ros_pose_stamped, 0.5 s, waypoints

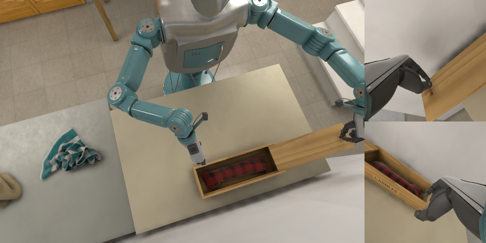R 638 -169 993, 0 18 -98, 100 3 0, 29, tips 15 17 124, 15 77 125, 6 44 75. L 732 445 979, 15 -2 -99, -99 -2 -15, 0, tips 15 -39 123, 17 -53 124, 6 -44 73. Base. Camera 708 -258 1812, -26 7 -96, 27 96 0
right_pose: {position: {x: 0.6382, y: -0.1691, z: 0.9932}, orientation: {x: -0.695, y: -0.714, z: -0.062, w: 0.063}}
right_gripper: {position: 0.0287}
right_thumb: {thumb_x: 0.0148, thumb_y: 0.0166, thumb_z: 0.1240}
right_index: {index_x: 0.0152, index_y: 0.0768, index_z: 0.1253}
right_middle: {middle_x: 0.0058, middle_y: 0.0439, middle_z: 0.0748}
left_pose: {position: {x: 0.7324, y: 0.4447, z: 0.9790}, orientation: {x: -0.712, y: 0.698, z: -0.062, w: 0.046}}
left_gripper: {position: 0.0000}
left_thumb: {thumb_x: 0.0154, thumb_y: -0.0386, thumb_z: 0.1230}
left_index: {index_x: 0.0167, index_y: -0.0529, index_z: 0.1236}
left_middle: {middle_x: 0.0058, middle_y: -0.0435, middle_z: 0.0729}
base: {forward: 0.0000, left: 0.0000, turn_left: 0.000}

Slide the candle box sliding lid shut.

right_pose: {position: {x: 0.6384, y: -0.1693, z: 0.9929}, orientation: {x: -0.695, y: -0.714, z: -0.062, w: 0.063}}
right_gripper: {position: 0.0289}
right_thumb: {thumb_x: 0.0149, thumb_y: 0.0163, thumb_z: 0.1241}
right_index: {index_x: 0.0150, index_y: 0.0766, index_z: 0.1253}
right_middle: {middle_x: 0.0056, middle_y: 0.0437, middle_z: 0.0752}
left_pose: {position: {x: 0.7311, y: 0.4930, z: 0.9786}, orientation: {x: -0.713, y: 0.696, z: -0.059, w: 0.063}}
left_thumb: {thumb_x: 0.0153, thumb_y: -0.0365, thumb_z: 0.1246}
left_index: {index_x: 0.0160, index_y: -0.0580, index_z: 0.1254}
left_middle: {middle_x: 0.0061, middle_y: -0.0435, middle_z: 0.0742}
base: {forward: -0.0001, left: 0.0000, turn_left: 0.000}
